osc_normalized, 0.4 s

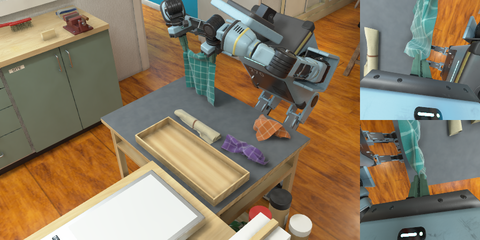R 404 -276 1092, -6 26 -96, 100 -1 -6, 3. L 405 -85 1101, -23 -27 -93, -97 1 24, 2. Base. Camera 1425 945 1890, -48 -62 -62, -76 65 -6

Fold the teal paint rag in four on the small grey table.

[-0.089, -0.019, -0.007, -0.003, -0.036, 0.012, 0.91, -0.080, 0.019, 0.052, 0.071, 0.201, -0.019, 0.93, 0.000, 0.000, 0.000]
